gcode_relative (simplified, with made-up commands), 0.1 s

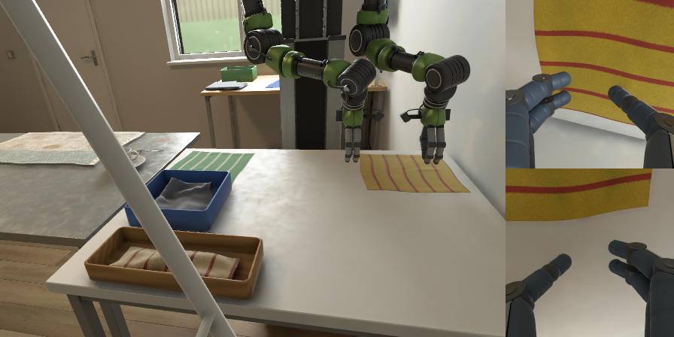R 295 131 67, 13 0 -99, 99 1 13, 40, tips 0 -29 145, 12 28 147, -12 28 147. L 300 344 65, 20 0 -98, -98 -1 -20, 40, tips 0 29 145, 12 -28 147, -12 -28 147. Base. Camera 1213 40 451, -88 -21 -42, -19 98 -7

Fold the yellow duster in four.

T1 G91 G1 X-3.9 Y7.2 Z-2.6 A0.1 B0.9 C0.0 S39.8
T2 G91 G1 X-3.1 Y7.2 Z-2.0 A-0.2 B0.5 C0.0 S40.0
